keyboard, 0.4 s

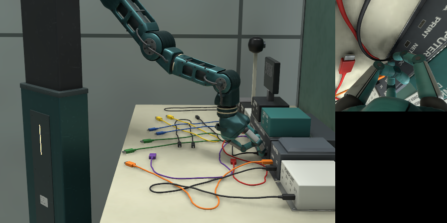R 279 454 1383, 68 73 -1, 73 -68 -3, 20, tips 0 29 103, 12 7 148, -11 6 148. Base. Camera 480, 0 23 97, 100 -1 0

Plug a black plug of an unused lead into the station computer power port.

> a10 x15 thumb 0 0 1
